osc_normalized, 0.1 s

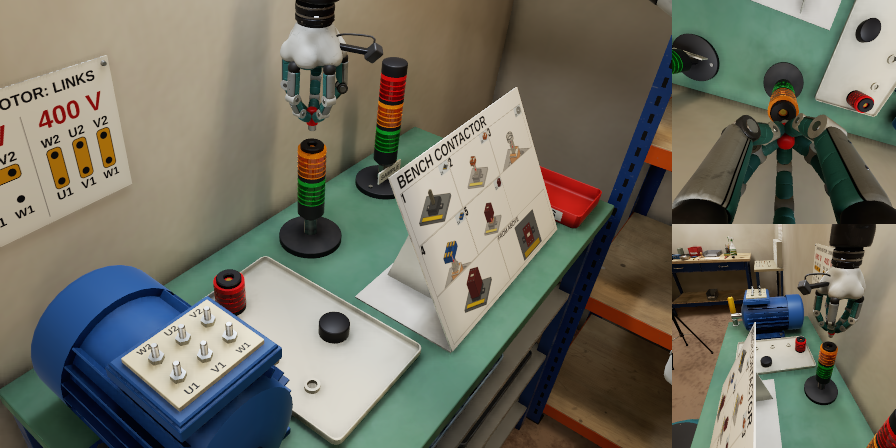R 778 -12 273, 0 0 -100, 60 80 0, 12, tips 0 -12 145, 13 -4 145, 9 13 146, -8 12 146, -12 -3 145. Camera 191 695 737, 48 -64 -61, -78 -62 4

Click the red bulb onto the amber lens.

[0.000, 0.000, 0.000, 0.000, 0.000, 0.000, 0.50, 0.000, 0.000, 0.000, 0.000, 0.000, 0.000, 0.000, 0.000, 0.000, 0.000, 0.000, 0.000, 0.000, 0.000, 0.000]
